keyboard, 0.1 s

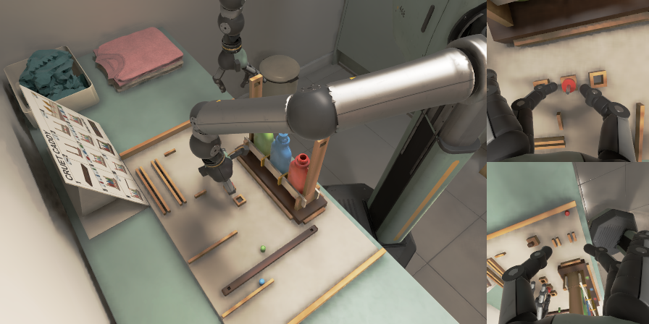R -42 794 913, -1 100 -1, 94 1 34, 51, tips 0 -35 145, 23 100 132, 0 34 147, -23 102 129. L -54 894 595, 20 97 16, 36 8 -93, 35, tips 0 29 145, 23 -102 129, 0 -24 146, -23 -102 129. Base. Camera 949, -1 80 60, 100 1 0

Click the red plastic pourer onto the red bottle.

L> f3 s1 x5 thumb 0 -3 0 middle 0 3 0
